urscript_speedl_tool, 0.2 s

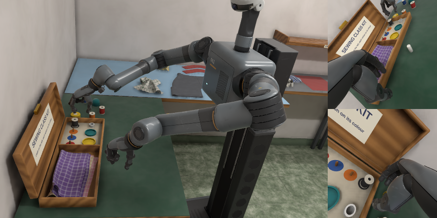R -318 732 1225, -1 100 1, -100 -1 -9, 44, tips 17 17 124, 26 77 125, 6 77 125, -13 41 67. L -75 688 812, 0 100 -1, 84 0 -54, 40, tips 17 -19 124, 26 -75 125, 6 -75 125, -13 -40 67. Camera 1625, 6 48 87, 99 -12 0

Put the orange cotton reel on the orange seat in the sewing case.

speedl(in_tool([-0.111, -0.074, -0.004, -0.01, 0.00, 0.07]), a=5) # right
rq_move(137) # right
set_thumb([0.000, 0.000, 0.000]) # right
set_index([0.000, 0.000, 0.000]) # right
set_middle([0.000, 0.000, 0.000]) # right
set_ring([0.000, 0.000, 0.000]) # right
speedl(in_tool([0.000, 0.000, 0.000, 0.00, 0.00, 0.00]), a=5) # left
rq_move(149) # left
set_thumb([0.000, 0.000, 0.000]) # left
set_index([0.000, 0.000, 0.000]) # left
set_middle([0.000, 0.000, 0.000]) # left
set_ring([0.000, 0.000, 0.000]) # left
